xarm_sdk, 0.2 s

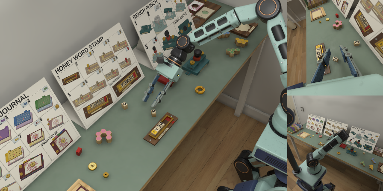R 562 184 93, 11 74 -66, 99 -15 0, 40. Base. Camera 12 1038 1175, 39 -57 -72, -82 -57 1
arm.set_servo_cartesian([562.0, 184.4, 93.2, -179.8, -48.6, 81.2])
arm.set_gripper_position(246)
base.move(0.0, 0.0, 0.0)

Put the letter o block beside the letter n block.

arm.set_servo_cartesian([610.7, 163.6, 93.2, -180.3, -50.4, 76.6])
base.move(0.0, 0.1, 0.0)
